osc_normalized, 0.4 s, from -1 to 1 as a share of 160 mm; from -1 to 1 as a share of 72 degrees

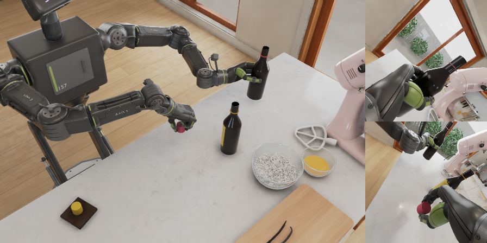R 483 206 112, 0 0 -100, 30 95 0, 23, tips 16 27 124, 24 66 126, 7 64 125, -11 43 56, -22 42 51. L 512 596 166, 93 37 -1, 37 -93 -1, 52, tips 14 -17 124, 20 -84 125, 4 -84 125, -13 -84 122, -28 -87 109. Camera 1150 -375 1044, -53 46 -71, 65 76 1

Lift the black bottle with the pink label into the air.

[-0.024, -0.452, 0.365, 0.006, 0.000, 0.137, 0.83, 0.000, 0.020, -0.007, -0.003, -0.013, -0.008, -0.003, -0.007, -0.005, 0.000, 0.000, 0.000, 0.000, 0.000, 0.000, -0.023, -0.586, 0.009, -0.002, 0.002, -0.159, 0.23, 0.000, 0.000, 0.000, 0.000, 0.000, 0.000, 0.000, 0.000, 0.000, 0.000, 0.000, 0.000, 0.000, 0.000, 0.000]
